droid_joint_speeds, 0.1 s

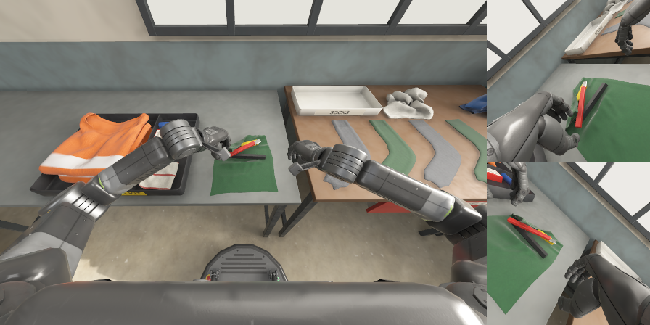R joints 41 56 -53 133 28 -73 55, 424 -180 82, 14 3 -99, 97 22 14, 36, tips 15 22 124, 21 72 125, 4 72 125, -12 73 121, -28 74 110. L joints 48 36 -53 122 34 -79 40, 457 76 103, 11 -6 -99, -89 43 -13, 34, tips 15 -22 124, 21 -71 126, 4 -71 126, -12 -72 122, -28 -74 109. Torso joints 280. Base. Head 0 52. Camera 91 0 559, 57 0 -82, 0 -100 0

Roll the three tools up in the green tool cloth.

[0.10, 0.28, -0.10, -0.05, 0.15, 0.28, 0.00, 0.63, 0.000, 0.000, 0.000, 0.000, 0.000, 0.000, 0.000, 0.000, 0.000, 0.000, 0.000, 0.000, 0.000, 0.000, 0.000, 0.20, -0.50, -0.12, -0.32, -0.34, -0.67, 0.50, 0.65, 0.000, 0.000, 0.000, 0.000, 0.000, 0.000, 0.000, 0.000, 0.000, 0.000, 0.000, 0.000, 0.000, 0.000, 0.000, -0.004, 0.000, 0.000, 0.00, 0.00, 0.00]
